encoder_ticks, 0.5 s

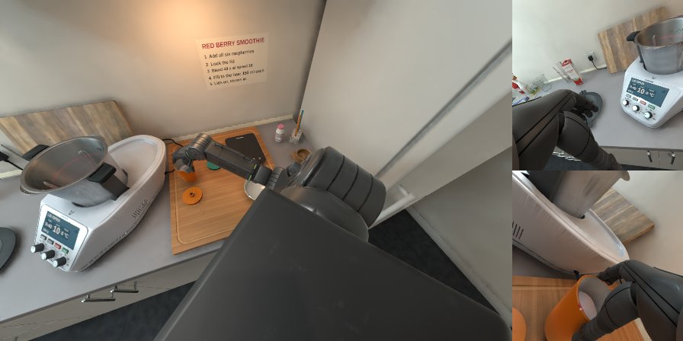R joints 17 27 -11 94 27 -57 4, 589 -266 124, 18 3 -98, 97 15 18, 74, tips 13 -4 105, 20 85 106, 5 80 105, -8 34 53, -17 33 48. L joints 71 67 -59 87 89 -67 13, 576 362 351, -7 -24 -97, -99 15 4, 78, tips 12 6 105, 17 -85 105, 3 -85 105, -11 -85 102, -24 -85 87. Torso joints 940. Base. Head -57 54. Camera 96 -61 691, 32 -50 -81, -84 -55 0
2237,2354,1920,3113,2351,1401,2094,74,13,-4,105,20,85,106,5,80,105,-8,34,53,-17,33,48,2861,2813,1382,3037,3057,1287,2193,78,12,6,105,17,-85,105,3,-85,105,-11,-85,102,-24,-85,87,940,0,0,2048,1402,2657

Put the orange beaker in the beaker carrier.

2051,2429,2084,3305,2323,1334,2215,56,12,13,107,19,76,107,6,68,105,-8,35,50,-18,34,45,2861,2813,1382,3037,3057,1287,2193,78,12,6,105,18,-85,105,3,-85,105,-11,-85,102,-24,-85,87,940,0,0,2048,1403,2657
